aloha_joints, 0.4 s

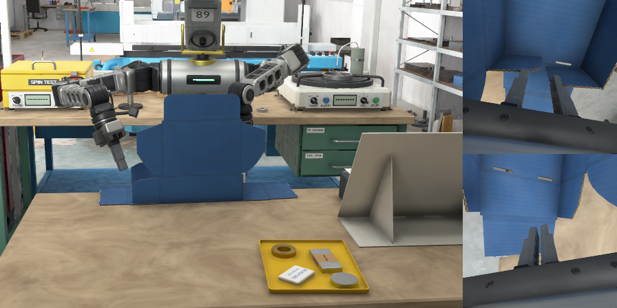R joints 81 51 -74 81 -87 73 -87, 567 -248 941, 28 35 -89, 84 36 41, 5. L joints 111 12 -124 68 -59 71 -44, 542 82 933, 3 -1 -100, -100 -1 -3, 34. Torso joints 363. Base. Camera 2269 -108 1433, -96 9 -26, 9 100 2
[1.945, 0.212, -2.165, 1.191, -1.033, 1.247, -0.769, 0.31, 1.409, 0.889, -1.291, 1.419, -1.519, 1.277, -1.524, 0.05, 0.363, 0.000, 0.000, 0.000]

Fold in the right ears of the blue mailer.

[1.910, 0.204, -2.179, 1.186, -1.034, 1.238, -0.772, 0.33, 1.243, 0.764, -1.118, 0.968, -1.226, 1.156, -2.345, 0.00, 0.362, 0.000, 0.000, 0.000]
